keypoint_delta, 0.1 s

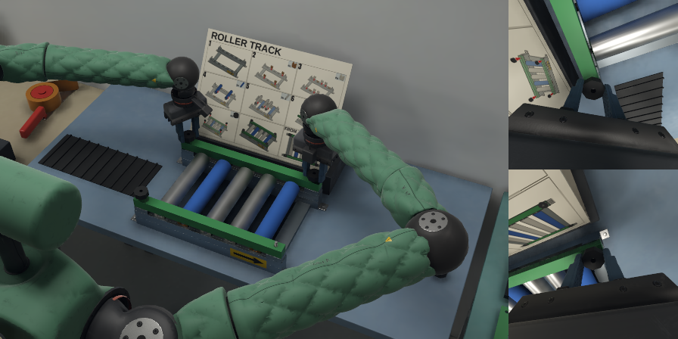R 144 1210 1235, 0 100 0, 83 0 -55, 35. L -197 1209 1395, 0 100 0, -84 0 -54, 34. Base. Camera 1322, -1 69 72, 100 1 0

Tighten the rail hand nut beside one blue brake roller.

R500500500536499488464499513 L500499500527501526476501471 B500500500
